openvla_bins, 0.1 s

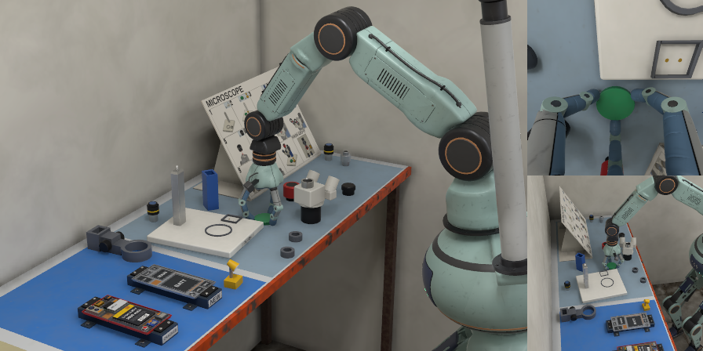R 3 104 2212, 1 93 37, -57 -30 77, 53, tips 0 -33 146, 30 17 146, -31 18 146. Base. Camera 1683, -1 -93 -37

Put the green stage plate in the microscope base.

128 123 127 128 128 128 68 128 128 128 128 128 128 128 128 128 128 128 128
